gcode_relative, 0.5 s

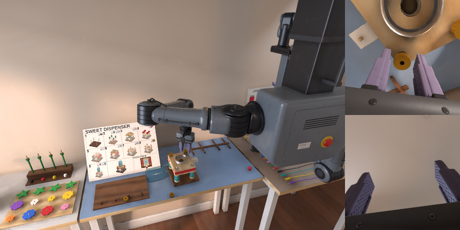R 513 -245 413, 95 6 30, 10 87 -49, 94. L 375 337 130, 0 0 -100, 61 79 0, 37. Base. Camera -555 608 845, 88 -19 -44, -22 -98 -2

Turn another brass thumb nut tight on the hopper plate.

T2 G91 G1 X0.1 Y-0.1 Z-0.7 A-0.1 B0.1 C47.0 S36.7
